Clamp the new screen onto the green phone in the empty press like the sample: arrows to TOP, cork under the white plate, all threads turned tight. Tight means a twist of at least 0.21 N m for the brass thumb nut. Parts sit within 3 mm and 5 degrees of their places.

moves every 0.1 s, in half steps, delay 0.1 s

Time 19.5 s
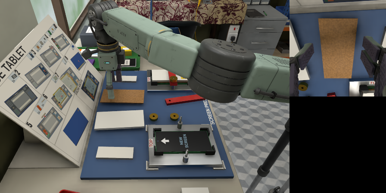C539 R471611399500600500504500600085e533551334

R499528502
R500514500
hold
hold
R500500500500500500483
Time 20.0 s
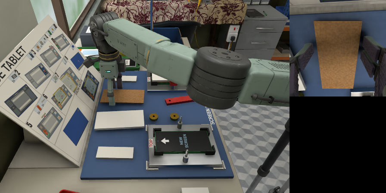C539 R470618399500600500504500600085e532554333

hold
hold
R500498500
hold
hold
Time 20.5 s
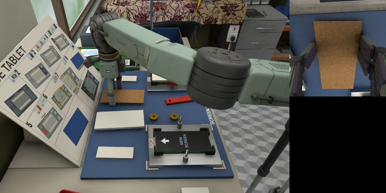C539 R470618399500600500504500600073e532554333

hold
hold
R503474499
R507446492
R524424473500498500500
R542428452
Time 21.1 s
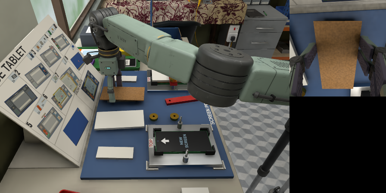C539 R471612399500600500504500600073e533552333

R559448431500498500500e535466411
R567470421
R572488414501498498500
R575496413
R577502414499498497500
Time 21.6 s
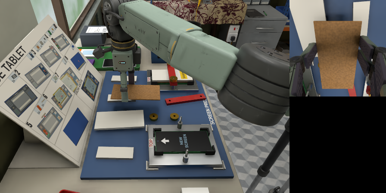C539 R485601383499600500502500600073e542543311

R577502414499498497500
R577502414
R574502415501498498500
R574508415
R570518420499498497500
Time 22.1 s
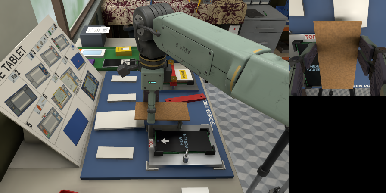C539 R505601361499600500501500600073e560540288

R555540436499498497500
R539556455e538532459
R520544476501498498500
R507518492
hold
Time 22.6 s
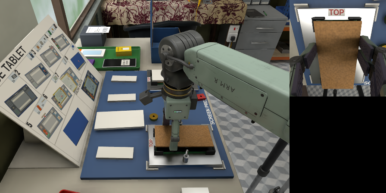C539 R517610347500600500499500600073e573545275

hold
R500510500
R500518500
R500520500
R500516500
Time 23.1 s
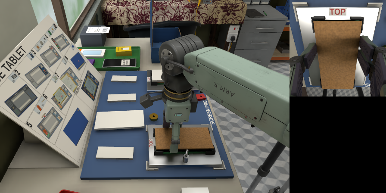C539 R517612347500600500499500600073e573546275

hold
hold
hold
R500500500500502500510
R500500500500502500508
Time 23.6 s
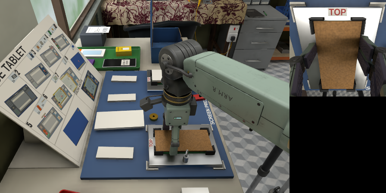C539 R517614347500600500499500600073e572547275

R500500500500500500500
hold
R497480501
R495444502
R473424513500500500504
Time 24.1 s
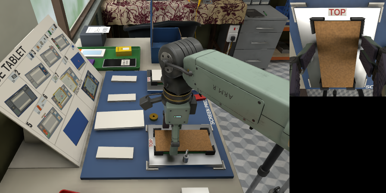C539 R517611347500600500499500600081e572546275

R442436529
R412462543500498500500
R399484549498496499500
R399494551
R396498552499496502500
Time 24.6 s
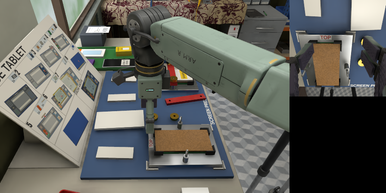C539 R499600355501600500497500600085e561541286

R396506552501496503500
R398514548501496503500
R408532543499496502500
R431554533
R458554520499498502500
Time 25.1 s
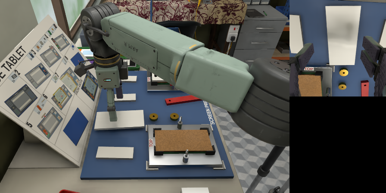C539 R475603367501600500494500600085e544545307

R480534507
hold
hold
hold
R500522500
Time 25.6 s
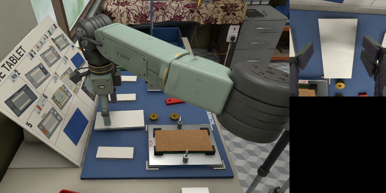C539 R471609369500600500494500600085e540549311

R500540500
R500542500
R500526500500498500483
R502512501
R502506501
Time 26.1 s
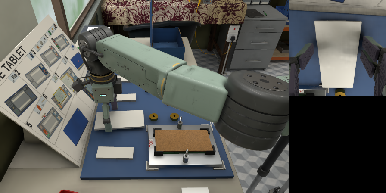C539 R471616369500600500493500600082e539553311

R500504500
hold
hold
R500502500500500500494
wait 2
R503474497500502500500
R512444492
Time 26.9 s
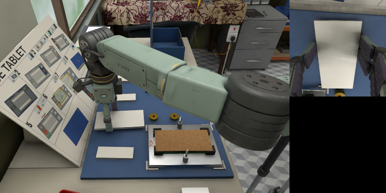C539 R471617369500600500493500600073e539553311

R538424480
R565428470500502500500
R588452457
R599476451501504498500
R603494450
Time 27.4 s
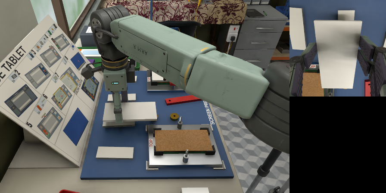C539 R483602363499600500494500600073e548543300

R606498449501502498500e573494423
R605504451501502498500
R601512451
R583530459499502497500
R564544469499502497500
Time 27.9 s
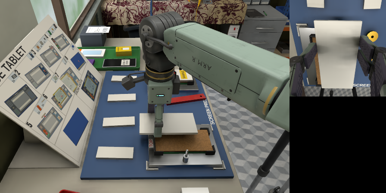C539 R509602351498600500497500600073e567541281

R534536483
hold
hold
hold
R500500500
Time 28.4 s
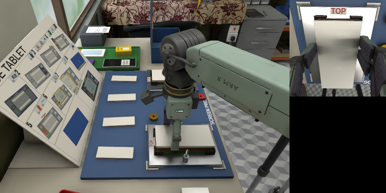C539 R517608347500600500497500600073e574543276

hold
R500508500
R500516500
R500518500
R500514500
hold
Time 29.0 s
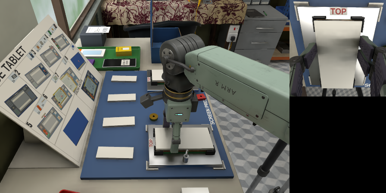C539 R517611346500600500497500600073e573544276

hold
hold
R500502500500502500510
R500502500500502500507
hold
hold
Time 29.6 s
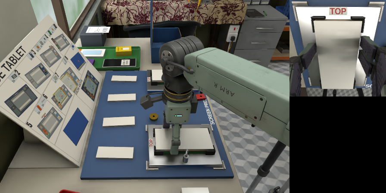C539 R517612347500600500498500600080e573545276

R500480500
R500446500
R508432518500498500460e501474509
R522442549500494500460e476498517
R532466577500492500460e457504528
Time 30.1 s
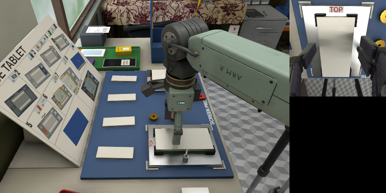C539 R518602349499600500497500600074e574541276

R535484591500490500500
R538494596500490500500
R538498594501490498500e440508550
R541502598501492498500e435514556
R539504599501492498500e439502562
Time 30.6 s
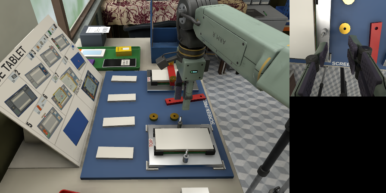C539 R528599372500600500489500599037e562540286

R539510597500490500500e445492569
R537520592502490501500e441518569
R532540577502492501500e446534561
R521558551503492499500
R512556528
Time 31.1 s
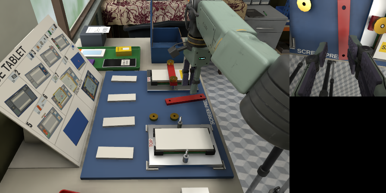C539 R537605394500600499481501598037e546543304

R505528510
R501508503500500500500
hold
hold
R500520500
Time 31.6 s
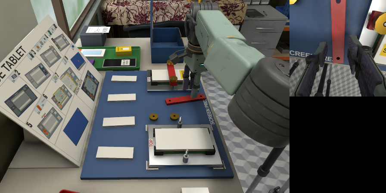C539 R538610397500600500480500598037e543546307

R499540502500498500500
R500542500
R500526500502500501483
R500512500
R500506500
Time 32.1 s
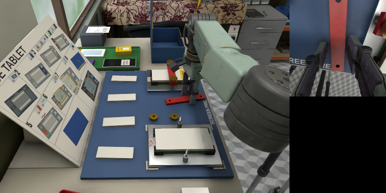C539 R538618397500600500479500598035e542549307

hold
hold
hold
hold
R499472497500484500500
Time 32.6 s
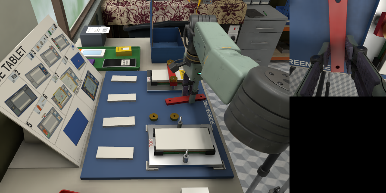C539 R538618397500600500479500598026e542549307

R497440490500466500500
R491416473500448500500
R487416452498436499500e535474456
R478432425498426499500e542498437
R473458406500426500500e555502425
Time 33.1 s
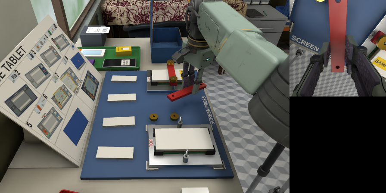C539 R536602390500600500443500582026e548542302

R471480394500426500500e570496420
R471492392498428499500
R469500391498426499500
R468506395498428499500
R474518408500436500500
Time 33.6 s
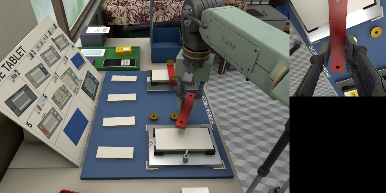C539 R528598363500600500405500530026e565541283

R480528426500446500500
R489522457497468501500e522508483
Re505506493
hold
R499500502500500500500
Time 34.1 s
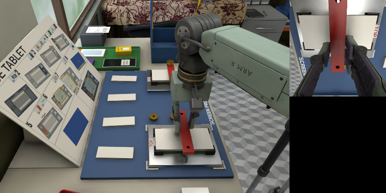C539 R525602350500600500400500498026e575542275

hold
R500510500
R501518503
R501524503
R500524500
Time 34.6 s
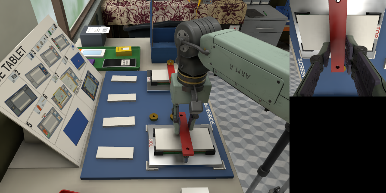C539 R525605351500600500400500498026e575543275

R500522500
R500518500
R500510500
hold
hold
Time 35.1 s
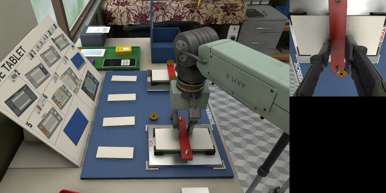C539 R525609351500600500400500498026e574545275

R500500500500500500510
R499492502
R500464506
R499436514500502500513
R495436545500508500500
R492460576500514500500
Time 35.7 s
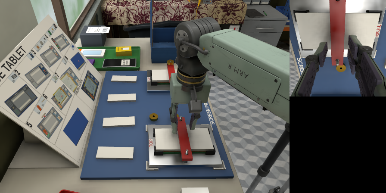C539 R524602352500600500400500499040e574542276

R487498594500518500500
R488528592500520500500e427508560
R492558564500520500500e442528539
R497572535500518500500
R498550510
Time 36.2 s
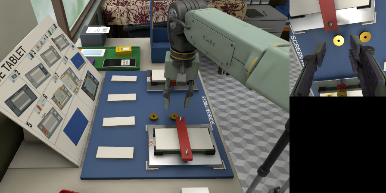C539 R522603372500600499401500514043e558540289

R501520503
R500502500502500501500
hold
R498504499
R500522500
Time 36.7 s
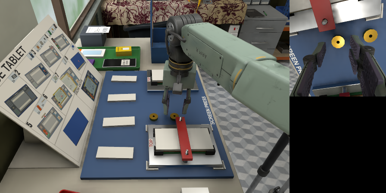C539 R522610373500600500402500518043e556544290

R500540500
R500542500
R498528499500500500476
R500514500
R500506500
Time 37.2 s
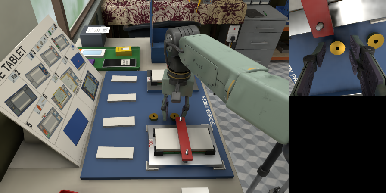C539 R522617373500600500402500518043e555547290

hold
hold
hold
hold
hold
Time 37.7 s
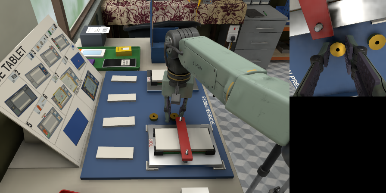C539 R522618373500600500402500518025e555547290

R500480500500496500504
R500458500500492500500
R502432494500484500500
R503418486500478500500
R506422468500476500500e538466480
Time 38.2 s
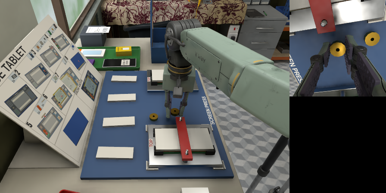C539 R522611373500600500401500513025e557543290

R511444451500476500500e547480469
R513486445500480500500
R512518453498484499500
R506524472498490499500
hold
